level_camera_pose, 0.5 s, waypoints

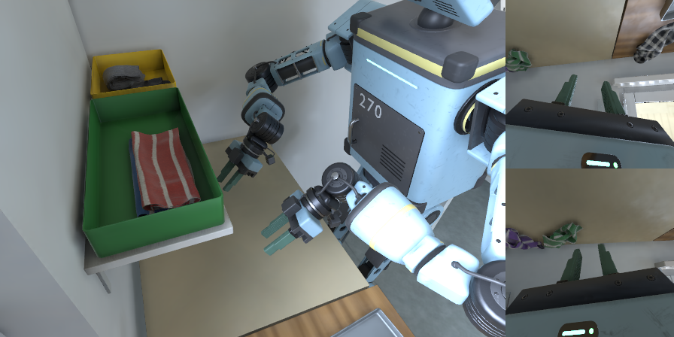R -76 624 665, -60 75 -29, 53 10 -84, 31. L 45 568 417, -71 67 -21, 8 -22 -97, 46. Base. Camera 1553, 1 65 76, 100 -1 0
R481656416440575471553510416031 L511642354429567479508478403046 B500500500

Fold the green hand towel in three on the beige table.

R459671416459583462568500426031 L512647353420558488516501401049
